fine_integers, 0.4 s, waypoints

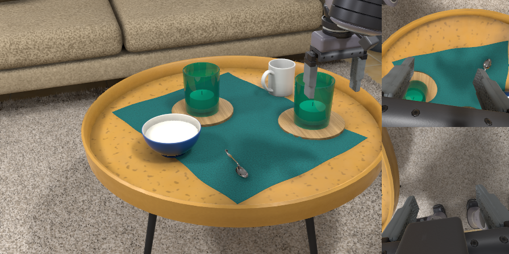R 454 7 585, 0 0 -100, 0 -100 0, 94. L 281 421 650, 0 0 -100, 0 100 0, 94. Camera -607 935 1135, 84 -19 -50, -25 -97 -4
45434,667,58492,31411,-17,-12,9400,28127,42093,64964,-31,-31416,-6,9400

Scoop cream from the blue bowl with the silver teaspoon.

45428,683,57017,31416,-19,-11,9400,28126,42093,63464,-26,-31416,-8,9400
